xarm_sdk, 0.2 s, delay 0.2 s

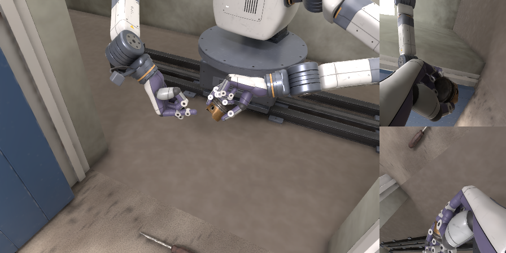R 586 137 320, -42 89 -17, 15 -12 -98, 0, tips 23 44 82, 18 47 124, 6 44 75, -10 41 67, -22 39 60. L 521 173 304, 64 -34 -69, 8 92 -38, 20, tips 16 -19 124, 16 -76 125, 6 -32 78, -10 -43 56, -22 -42 51. Base. Camera 1010 461 746, -58 -46 -67, -62 78 1
right.set_servo_cartesian([586.3, 137.0, 319.6, -100.0, -4.8, 26.0])
right.set_gripper_position(0)
right.move_thumb(22.8, 43.5, 82.0)
right.move_index(17.6, 47.1, 124.3)
right.move_middle(6.2, 43.6, 74.7)
right.move_ring(-9.6, 40.6, 66.6)
right.move_little(-22.3, 39.1, 60.0)
left.set_servo_cartesian([521.1, 173.1, 303.7, -151.2, 38.0, -166.0])
left.set_gripper_position(179)
left.move_thumb(16.0, -18.7, 124.1)
left.move_index(15.7, -75.8, 125.2)
left.move_middle(5.6, -32.1, 77.9)
left.move_ring(-10.0, -43.0, 55.6)
left.move_little(-21.8, -42.0, 51.1)
base.move(0.0, 0.0, 0.0)

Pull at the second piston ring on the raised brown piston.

right.set_servo_cartesian([565.1, 128.8, 325.7, -94.3, -12.7, 34.5])
right.move_thumb(21.5, 44.4, 80.4)
right.move_index(17.5, 47.6, 124.5)
right.move_middle(6.3, 43.6, 74.5)
right.move_ring(-9.6, 40.6, 66.5)
right.move_little(-22.1, 38.6, 60.3)
left.set_servo_cartesian([521.0, 173.1, 304.1, -151.3, 38.0, -166.0])
left.set_gripper_position(46)
left.move_thumb(19.4, -62.2, 107.2)
left.move_index(21.3, -31.4, 106.3)
left.move_middle(5.6, -32.6, 80.0)
left.move_ring(-10.0, -43.2, 55.2)
left.move_little(-21.4, -42.1, 51.3)
